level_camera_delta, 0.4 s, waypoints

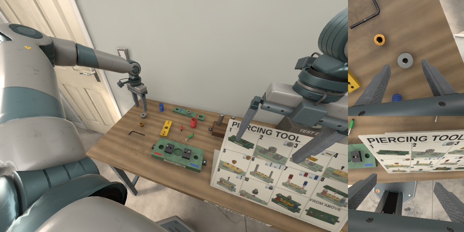R 257 277 188, 0 100 0, 86 0 -51, 128. L -219 472 617, 0 100 0, -78 0 62, 70. Base. Head 31 41. Camera 1419, 0 66 75, 100 0 0

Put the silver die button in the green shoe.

R500500500500500500500 L502560500 B500500500
